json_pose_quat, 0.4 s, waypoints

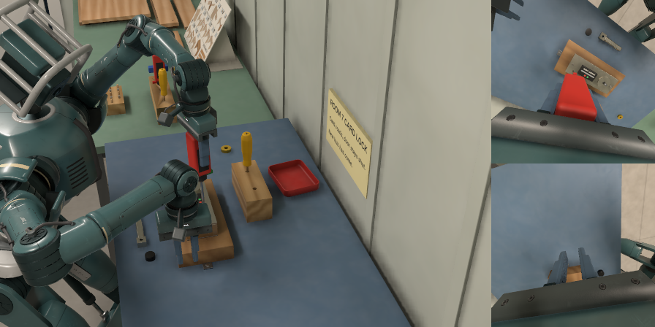R 417 -274 993, 0 1 -100, -96 -29 0, 22. L 428 -65 1118, 0 1 -100, -55 84 1, 42. Base. Camera 622 -1318 1932, -6 83 -55, 100 5 -2
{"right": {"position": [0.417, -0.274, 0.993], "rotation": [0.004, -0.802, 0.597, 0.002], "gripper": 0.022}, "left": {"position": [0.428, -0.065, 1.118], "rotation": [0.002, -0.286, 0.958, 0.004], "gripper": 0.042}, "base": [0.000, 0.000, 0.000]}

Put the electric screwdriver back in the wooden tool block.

{"left": {"position": [0.448, -0.038, 1.115], "rotation": [0.001, 0.008, 1.000, 0.005], "gripper": 0.032}}
